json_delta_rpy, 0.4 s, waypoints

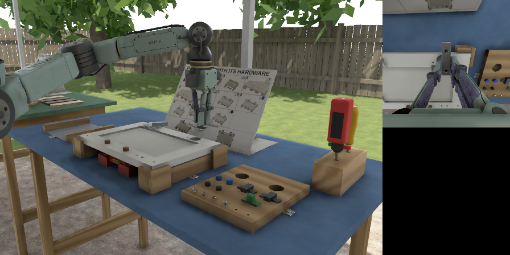R 779 -113 132, -1 0 -100, 0 -100 0, 17. Base. Camera 77 -779 360, 68 68 -26, 71 -71 0

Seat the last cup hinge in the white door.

{"arm": {"position": {"x": 2.8, "y": 14.1, "z": -24.0}, "rotation": {"roll": 0.3, "pitch": -0.1, "yaw": 0.1}, "grip": 0.07}, "base": {"forward": 0.5, "left": 0.4, "turn_left": 0.0}}
